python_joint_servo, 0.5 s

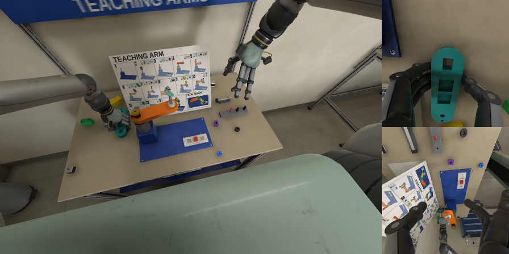R joints 129 59 -124 105 -66 35 -39, 514 -268 1114, 1 41 -91, -100 1 0, 75, tips 0 -47 145, 23 103 129, 0 46 147, -23 100 132. L joints 94 36 -124 83 -58 6 48, 577 279 839, 1 0 -100, -1 100 0, 53, tips 0 38 145, 23 -33 147, 0 -34 147, -23 -34 146. Torso joints 776. Base. Camera 121 -15 1486, 49 -11 -86, -22 -98 0
right.servo_j([2.259, 1.023, -2.162, 1.834, -1.156, 0.619, -0.688])
right.gripper.move(0.075)
right.move_thumb(0.000, -0.047, 0.145)
right.move_index(0.023, 0.103, 0.129)
right.move_middle(0.000, 0.046, 0.147)
right.move_ring(-0.023, 0.100, 0.132)
left.servo_j([1.637, 0.628, -2.169, 1.446, -1.011, 0.109, 0.846])
left.gripper.move(0.053)
left.move_thumb(0.000, 0.038, 0.145)
left.move_index(0.023, -0.033, 0.147)
left.move_middle(0.000, -0.034, 0.147)
left.move_ring(-0.023, -0.034, 0.146)
torso.move(0.776)
base.move(0.000, 0.000, 0.000)

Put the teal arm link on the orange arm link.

right.servo_j([2.260, 1.024, -2.162, 1.835, -1.156, 0.619, -0.688])
right.gripper.move(0.076)
right.move_thumb(0.000, -0.048, 0.145)
right.move_index(0.023, 0.103, 0.128)
right.move_middle(0.000, 0.045, 0.147)
right.move_ring(-0.023, 0.104, 0.128)
left.servo_j([1.650, 0.641, -2.166, 1.469, -1.021, 0.105, 0.852])
left.gripper.move(0.035)
left.move_thumb(0.000, 0.008, 0.136)
left.move_index(0.023, -0.017, 0.143)
left.move_middle(0.000, -0.018, 0.143)
left.move_ring(-0.023, -0.018, 0.143)
base.move(0.000, 0.000, 0.001)
